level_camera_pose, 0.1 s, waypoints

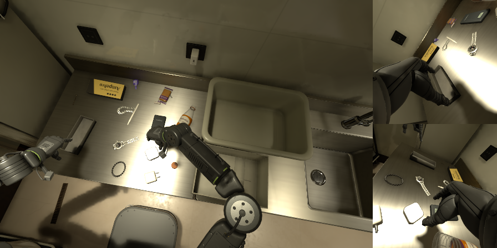R -105 745 215, -12 98 -17, -80 0 59, 37, tips 13 4 106, 13 71 108, 5 37 61, -8 34 55, -18 33 49. L -454 718 181, -13 99 11, -34 6 -94, 48, tips 13 3 105, 13 -79 107, 5 -37 62, -8 -34 55, -18 -33 50. Base. Camera 1666, 4 92 38, 100 -5 0
R474686304488598483420500559037t500500500i500500500m500500500r500500500l500500500 L386679295487599511466506406048t500500500i500500500m500500500r500500500l500500500 B500500500

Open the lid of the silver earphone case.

R474686304488598483419500559031t500501499i500504499 L407685297477594526448511415050t500503499i500496499m500501501l501500500
